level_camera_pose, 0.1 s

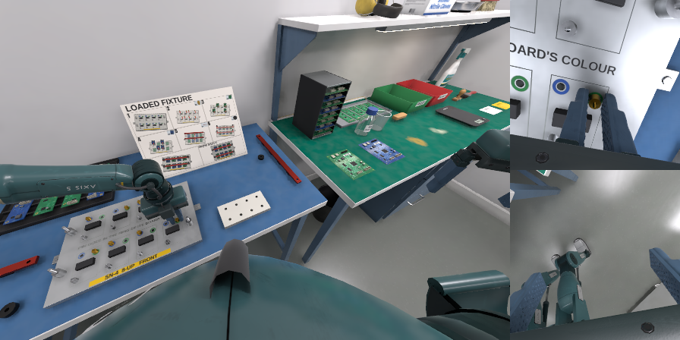R 420 267 200, 0 100 0, 96 -1 -29, 110. L -256 506 273, 0 100 0, 90 0 43, 16. Base. Camera 536, 0 72 70, 100 0 0
R605567300500600500596499471110 L436627318500600500590500543016 B500500500

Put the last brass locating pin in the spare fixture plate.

R605567300500600499596500471110 L436627318500600500590500543022
